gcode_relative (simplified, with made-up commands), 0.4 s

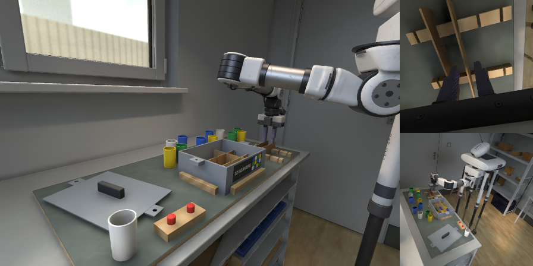R 499 -342 84, 0 0 -100, -96 29 0, 26. Base. Camera 423 621 315, 40 -89 -22, -91 -42 4

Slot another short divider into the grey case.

G91 G1 X0.4 Y-3.6 Z-42.7 A0.1 B-0.2 C0.4 S25.8
